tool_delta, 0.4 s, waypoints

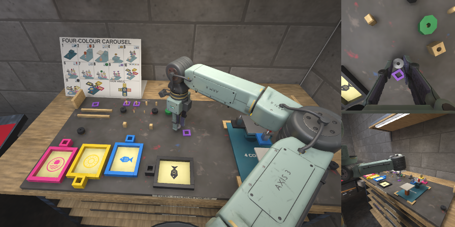R 29 500 476, 0 100 0, 56 0 83, 25. Base. Camera 553, 0 68 73, 100 0 0

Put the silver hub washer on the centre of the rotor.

R385550395500500500475 B500500500
